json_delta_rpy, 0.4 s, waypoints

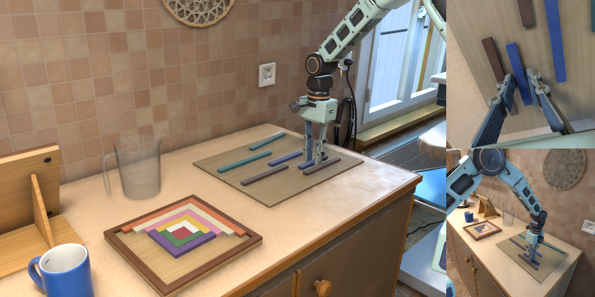R 508 -212 35, 0 0 -100, 98 -20 0, 25. Base. Camera 38 783 513, 59 -71 -39, -77 -64 -1

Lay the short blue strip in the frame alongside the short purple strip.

{"arm": {"position": {"x": 0.5, "y": -0.1, "z": -1.7}, "rotation": {"roll": 0.0, "pitch": -0.1, "yaw": 0.0}}}
